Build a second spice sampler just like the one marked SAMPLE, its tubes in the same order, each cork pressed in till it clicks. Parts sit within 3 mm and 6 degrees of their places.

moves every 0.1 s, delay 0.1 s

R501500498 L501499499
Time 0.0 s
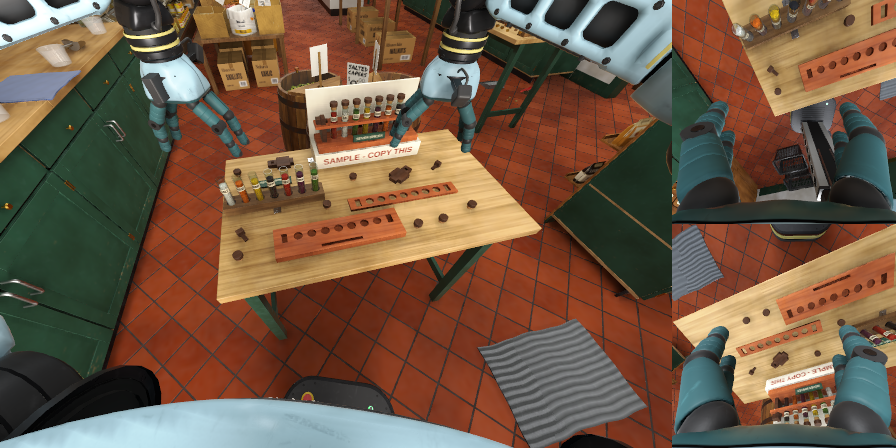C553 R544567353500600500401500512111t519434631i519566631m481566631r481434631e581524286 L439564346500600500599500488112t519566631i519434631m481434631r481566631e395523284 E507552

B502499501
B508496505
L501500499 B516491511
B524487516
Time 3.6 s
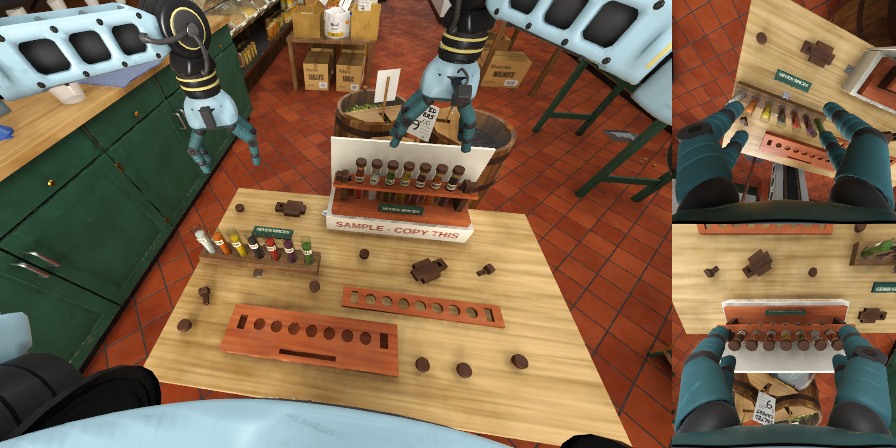C553 R544567353500600500401500512111t519434631i519566631m481566631r481434631e581524286 L445585357500600499593500536079t519547631i519452631m481452631r481548631e403527294 E507552

L519565533502455500500i500503500m500503500r500496500
L519565533502455500500t500496500r500496500e534532531
L519566533502455500500t500497500i500505500m500505500r500495500e537538530
L518567532502455500500t500488499i500519498m500519498r500481498
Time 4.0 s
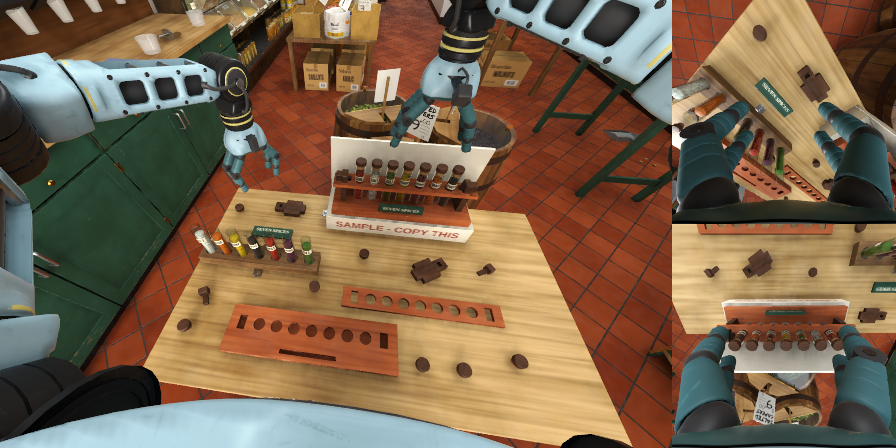C553 R544567352500600500401500512111t519434631i519566631m481566631r481434631e581524286 L450603367500600499569501572072t519544631i519456632m481456632r481544632e410532301 E507552

L517567530502455500500t500496500i500506500m500506500r500494500
L514560524502460500500t500502500i500497500m500497500r500503500
L511551517502467500500r500510500
L507537509502478500500i500493500m500493500
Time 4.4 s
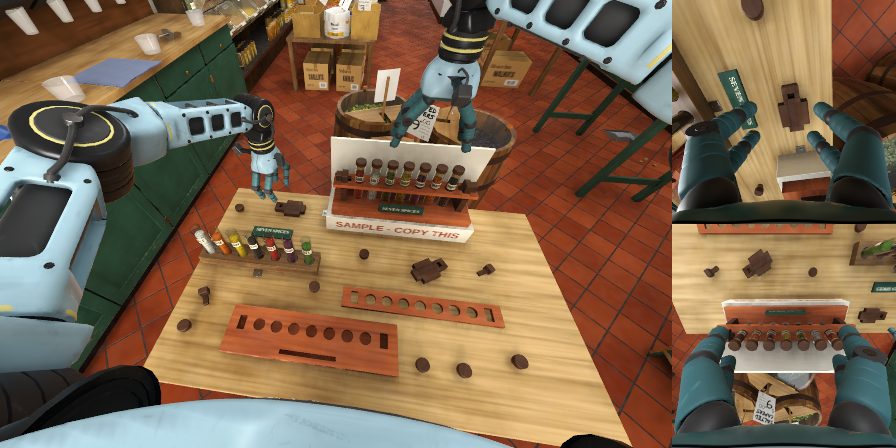C553 R544567352500600500401500512111t519434631i519566631m481566631r481434631e581524286 L455624376500600499529501596062t519540631i519462632m481462632r481538631e423545309 E507552

L504525504502487500500
L501514501
L500507500
hold
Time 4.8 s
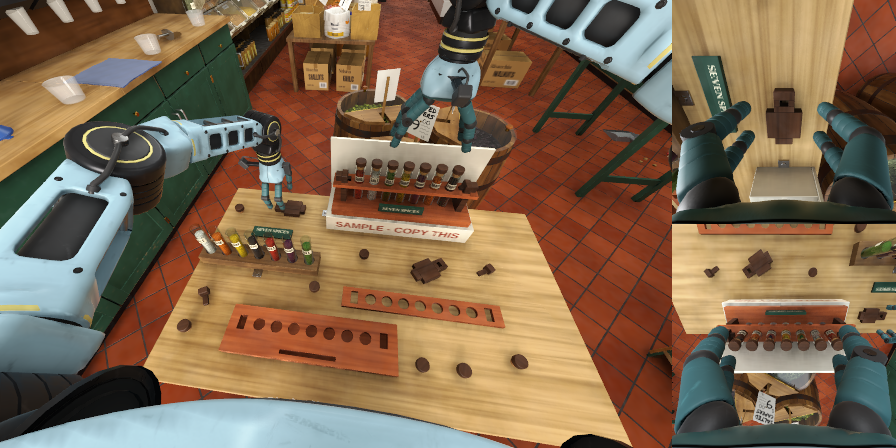C553 R544567352500600500401500512111t519434631i519566631m481566631r481434631e581524286 L456632378500600500514500599069t519543631i519458631m481458631r481543631e429552310 E507552

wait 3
L500499498
L500500498
L500507498
L500515497499500500500
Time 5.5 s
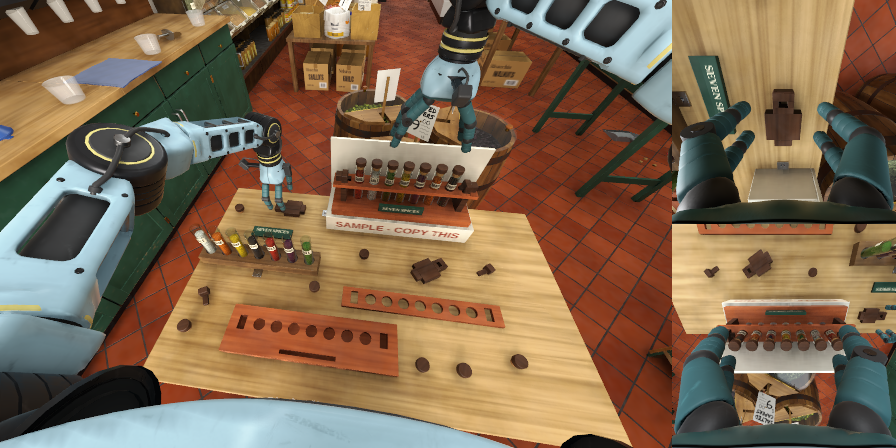C553 R544567352500600500401500512111t519434631i519566631m481566631r481434631e581524286 L456633378500600501514499599069t519543631i519457631m481457631r481543631e429553310 E507552

L500522497
L500526497
L500524498
L500519498
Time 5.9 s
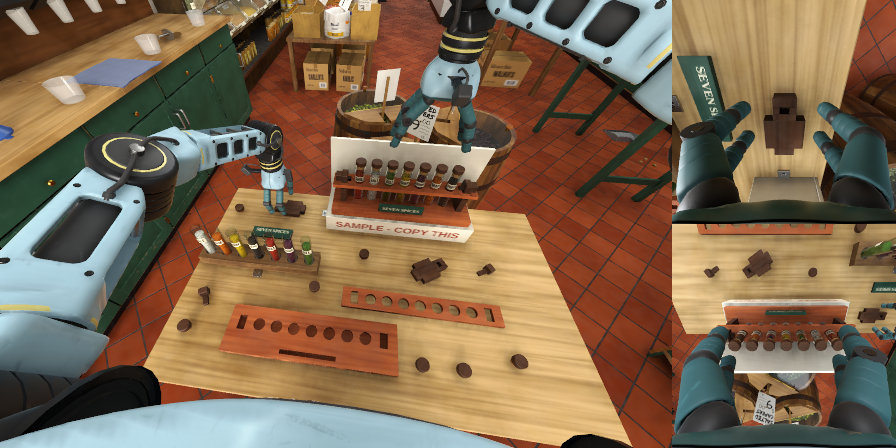C553 R544567352500600500401500512111t519434631i519566631m481566631r481434631e581524286 L456639378500600499514501599069t519543631i519457631m481457631r481543631e431557311 E507552

L500511498
L500505498
hold
hold
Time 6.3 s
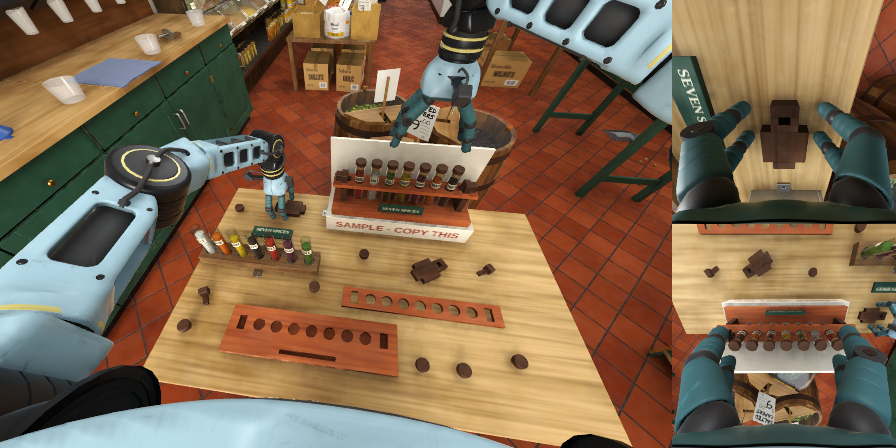C553 R544567352500600500401500512111t519434631i519566631m481566631r481434631e581524286 L456644378500600499514501599069t519543631i519457631m481457631r481543631e433560310 E507552

hold
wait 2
L500498497
hold
L500498497
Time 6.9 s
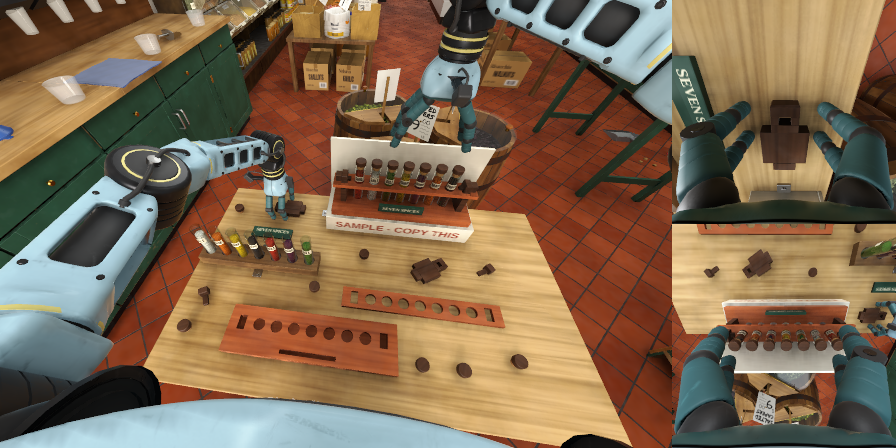C553 R544567352500600500401500512111t519434631i519566631m481566631r481434631e581524286 L456644378500600500514500599069t519543631i519457631m481457631r481543631e433560310 E507552

L500498497
hold
hold
hold
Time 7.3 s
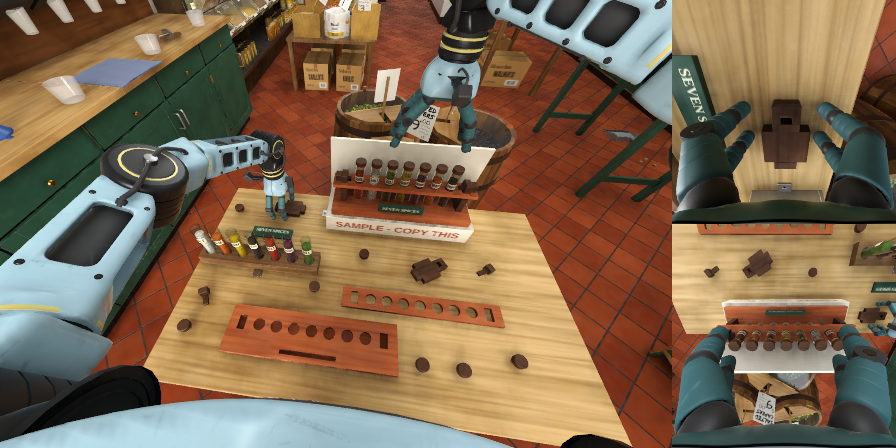C553 R544567352500600500401500512111t519434631i519566631m481566631r481434631e581524286 L456644378500600500514500599069t519543631i519457631m481457631r481543631e432560310 E507552

Lm500505500r500494500
Lm500513500r500487500
hold
Lm500512500r500489500
Lm500511499r500489500
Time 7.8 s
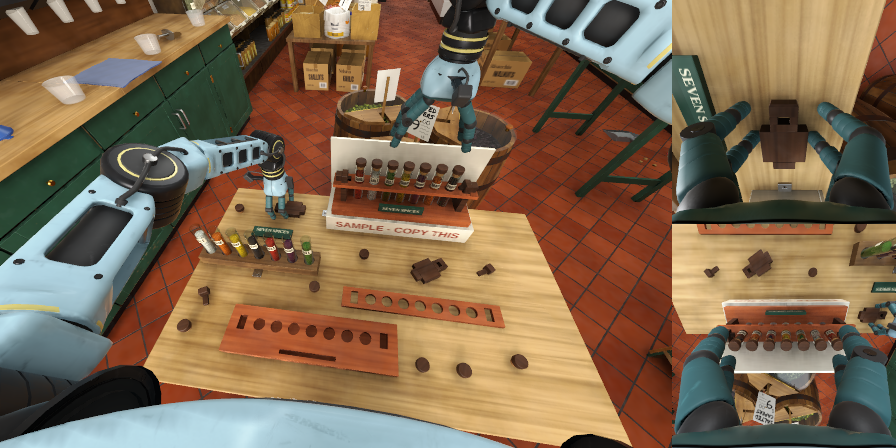C553 R544567352500600500401500512111t519434631i519566631m481566631r481434631e581524286 L456644378500600500514500599069t519543631i519457631m481466632r481534632e432560310 E507552

Lm500513498r500488499
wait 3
L500487498
L500475498500498500500
L499462497499489496500
L499456495497479492500
